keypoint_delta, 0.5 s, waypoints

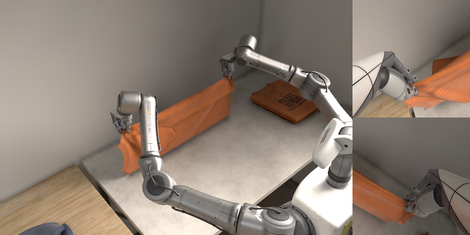R 181 918 1549, -1 100 1, -62 -1 79, 0, tips 17 41 135, 26 54 136, 6 56 136, -11 51 132. L -292 917 1176, -1 100 1, 62 1 -78, 0, tips 17 -39 135, 26 -54 136, 6 -55 136, -11 -52 132. Base. Camera 1195, -5 60 80, 100 8 0

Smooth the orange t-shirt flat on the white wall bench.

R500500500t506542477i492476488m499487493r500501500 L500500500t506459478i493525487m500514493r500500500 B500500500
